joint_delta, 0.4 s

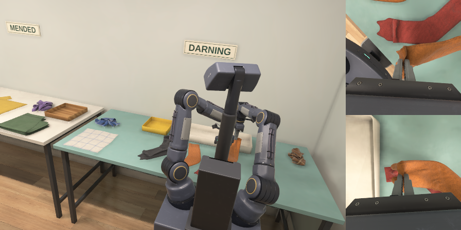R joints -19 50 -2 56 -17 81 99, 592 -84 167, 0 0 -100, -98 -22 0, 4. L joints -48 26 -7 104 -13 63 96, 349 -9 167, 0 0 -100, 74 -67 0, 5. Torso joints 455. Base. Camera -789 18 861, 89 23 -40, 28 -96 8

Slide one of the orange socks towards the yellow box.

R481517501482503507518501 L515474492523493499480501
